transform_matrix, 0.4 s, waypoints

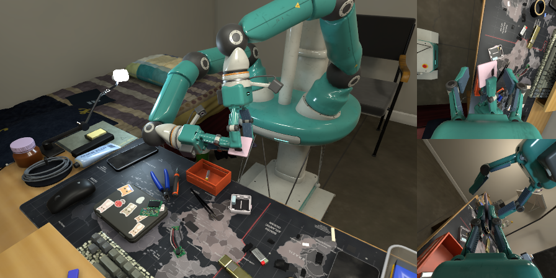R 600 91 124, -22 97 10, 46 1 89, 4. L 586 114 140, 22 31 -93, 95 15 28, 70. Camera 1074 398 503, -66 -53 -54, -61 79 -2
right matrix: -0.858 0.464 -0.219 0.600 -0.241 0.012 0.970 0.091 0.453 0.886 0.101 0.124; gripper: 0.004
left matrix: -0.220 0.949 0.224 0.586 0.941 0.146 0.306 0.114 0.258 0.278 -0.925 0.140; gripper: 0.070

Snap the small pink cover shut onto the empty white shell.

right matrix: -0.936 -0.276 -0.217 0.599 -0.178 -0.160 0.971 0.092 -0.302 0.948 0.101 0.124; gripper: 0.000
left matrix: -0.308 0.919 0.246 0.589 0.872 0.169 0.460 0.115 0.381 0.356 -0.853 0.141
